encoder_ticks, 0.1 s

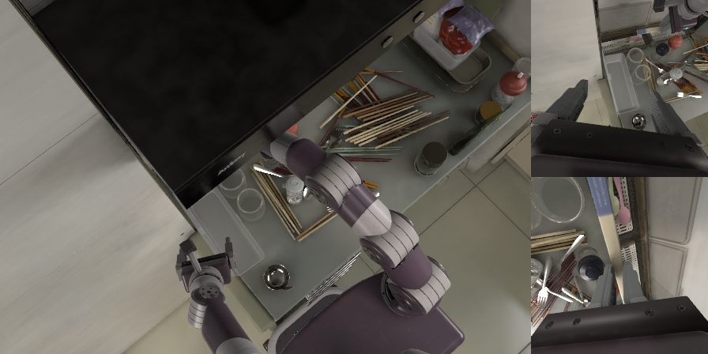R joints -7 44 15 67 -17 37 112, 635 -161 184, 33 -14 -93, 94 -3 34, 16. L joints 0 -13 12 131 50 22 112, 413 123 356, 57 -29 -77, -45 -89 0, 94. Torso joints 734. Base. Camera 131 113 1579, 26 -16 -95, -63 -77 -4
1971,2544,2223,2809,1850,2468,3325,16,2044,1896,2179,3535,2612,2298,3321,94,734,0,0,2048

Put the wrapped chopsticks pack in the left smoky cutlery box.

1917,2624,2197,2720,1828,2490,3373,0,2045,1896,2179,3534,2613,2300,3319,94,734,0,0,2048
